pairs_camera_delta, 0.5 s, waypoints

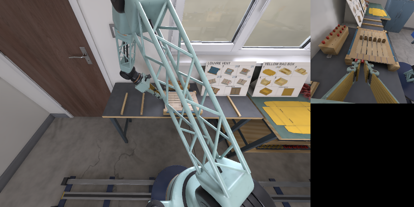R 46 -67 900, 70 46 55, 0 77 -64, 15. Base. Head 0 50. Camera 707, 0 -64 -77

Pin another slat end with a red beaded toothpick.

position x=+18 y=-42 z=-23 rotation rx=+1.2 ry=-5.5 rz=+10.5 grip=+9 | base forward=+0 left=-1 turn_left=+0.0 | head pan=+0.5 tilt=+0.0
